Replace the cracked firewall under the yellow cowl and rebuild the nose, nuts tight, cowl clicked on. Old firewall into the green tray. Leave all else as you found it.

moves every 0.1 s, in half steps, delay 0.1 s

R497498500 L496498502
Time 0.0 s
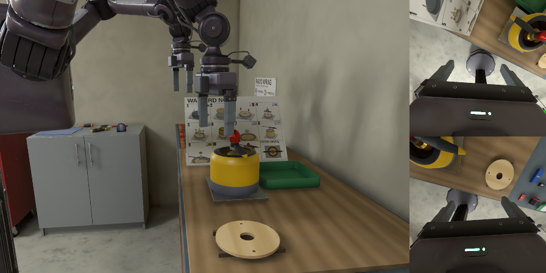C513 R506532414500600500546500411110e465438354 L480515510500600500546500411110e407436530

R497494500 L497494500
R496482502e503484505 L497484500e504486498
R496468502e505466507 L497468500e506470500
R497456500e505456507 L496456502e504460498
R496446499e500454506 L494448500e502456494
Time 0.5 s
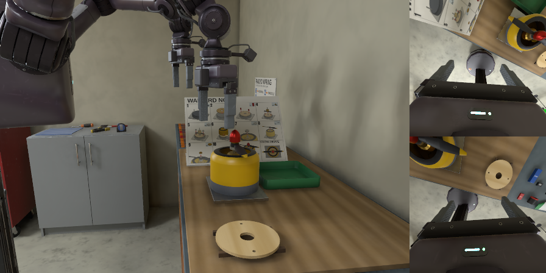C513 R506527414500600500546500411110e465435354 L480510510500600500546500411110e407432530

R496446502e500456506 L494448500e502458494
R496454502e503458505 L497456500e505462497
R497462500e505460507 L499462502e507464498
R497460500e505460507 L499460502e505462497
R497460500e505460507 L496462502e504462498
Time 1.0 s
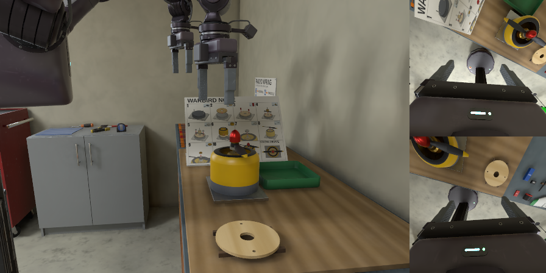C513 R506514414500600500546500411110e465423354 L480497510500600500546500411110e406421529

R497460500e505460507 L494460500e504462498
R496460502e505460507 L494460500e504462498
R496464502e506462505 L496464502e506464500
R497476500e509468505 L496478502e509472502
hold
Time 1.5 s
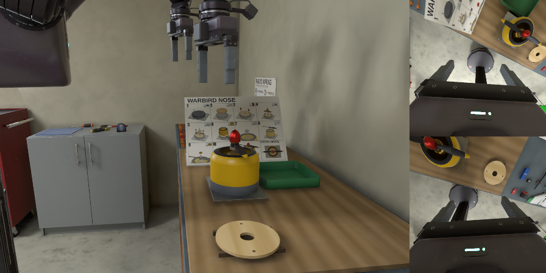C513 R506504414500600500546500411110e465412354 L480487510500600500546500411110e406410529

hold
hold
hold
R494496500
B500500498
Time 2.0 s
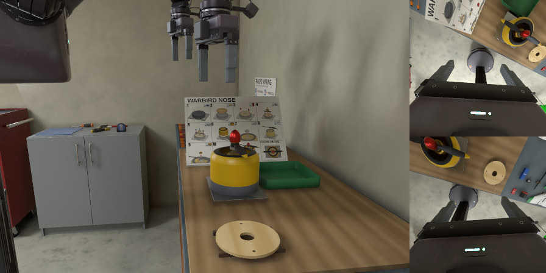C513 R506504414500600500546500411110e465410354 L480487510500600500546500411110e407408530

B502500492
B504500481
B507500469
B509500458
B511500449
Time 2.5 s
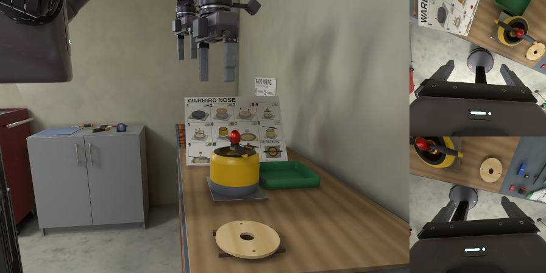C513 R506504407500600500539500408110e462410350 L487487504500600500539500408110e413408529

B513500441
B514500434
B515499428
B516499425
B516499424
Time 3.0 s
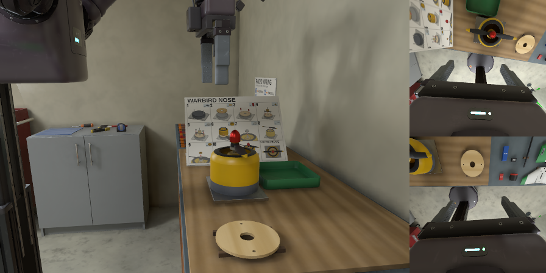C513 R503504379500600500516500401110e448410336 L508487478500600500516500401110e442408521

B516500423
B516500424
B516499428
B514499434
B513500441
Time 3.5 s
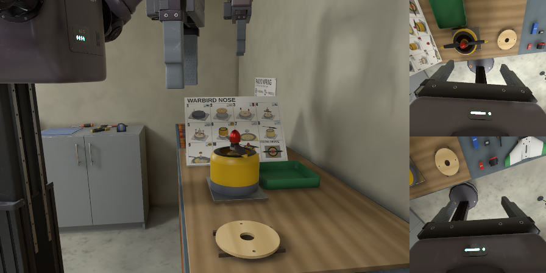C513 R492504349500600500487500401110e426410323 L524487443500600500487500401110e473408503

B511500448
B509500458
B507500468
B504500479
B502500490
